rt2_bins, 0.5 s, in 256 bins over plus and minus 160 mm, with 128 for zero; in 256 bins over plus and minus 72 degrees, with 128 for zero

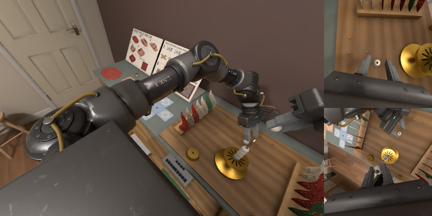R 470 -17 315, 2 35 -93, 53 -80 -29, 23. L 628 -13 74, -16 -52 -84, -95 30 0, 42. Base. Camera 106 58 594, 48 50 -72, 72 -69 0

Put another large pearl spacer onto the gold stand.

0 128 134 92 111 113 121 255 128 128 128 128 128 128 158 128 128 128
